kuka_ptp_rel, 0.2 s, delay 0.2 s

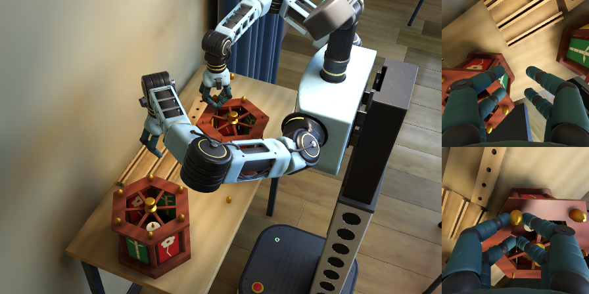R joints 106 26 -98 108 -77 85 47, 399 -36 208, 0 0 -100, -83 -55 0, 12, tips 19 -12 130, 19 15 130, -19 7 128, -19 -5 127. L joints 131 54 -123 110 -69 84 -71, 444 240 245, 0 0 -100, -48 -88 0, 28, tips 18 22 131, 19 -22 131, -19 -22 131, -19 22 131. Torso joints 695. Base. Camera -65 1085 1285, 25 -64 -73, -92 -39 2

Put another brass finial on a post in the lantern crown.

R: PTP_REL {A1 -0.42, A2 -0.06, A3 -0.37, A4 0.09, A5 -0.53, A6 -0.44, A7 0.11}
R: GRIP(0.0)
L: GRIP(27.5)
